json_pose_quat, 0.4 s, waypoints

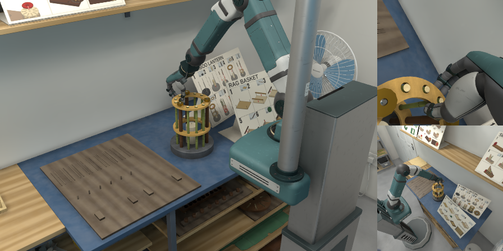R 633 -15 1081, 5 -20 -98, 97 24 0, 27, tips 15 25 125, 21 68 125, 4 66 126. Base. Camera -541 906 1764, 67 -56 -48, -65 -76 -2
{"arm": {"position": [0.633, -0.015, 1.081], "rotation": [0.082, 0.615, 0.782, -0.065], "gripper": 0.027, "thumb": [0.015, 0.025, 0.125], "index": [0.021, 0.068, 0.125], "middle": [0.004, 0.066, 0.126]}, "base": [0.000, 0.000, 0.000]}

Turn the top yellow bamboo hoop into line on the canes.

{"arm": {"gripper": 0.007, "thumb": [0.018, 0.056, 0.114], "index": [0.020, 0.048, 0.119], "middle": [0.004, 0.055, 0.121]}}
